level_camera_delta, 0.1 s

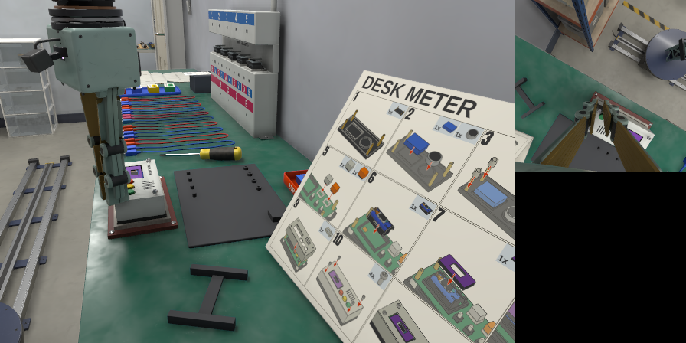R -226 267 549, 0 100 0, -65 0 76, 15. Base. Camera 346, 1 40 92, 100 -1 0

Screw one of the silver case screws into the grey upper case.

R503500497500461500500
